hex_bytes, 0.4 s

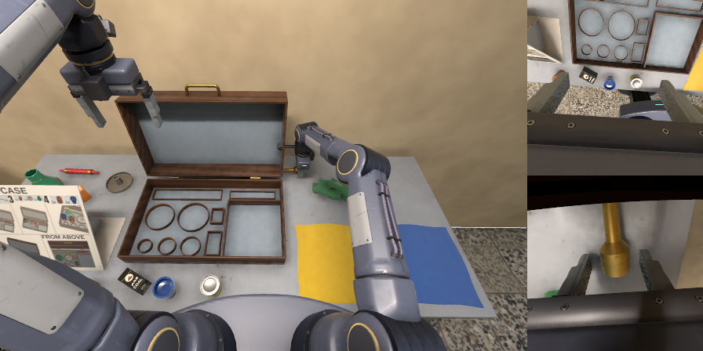R 150 772 644, 0 99 11, -2 -11 99, 58. L -282 319 398, 0 100 0, 100 0 0, 110. Base. Head 0 52. Camera 800, 0 79 62, 100 0 0

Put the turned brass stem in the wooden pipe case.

8007FB841800800800894800800800800800800000800800800800800
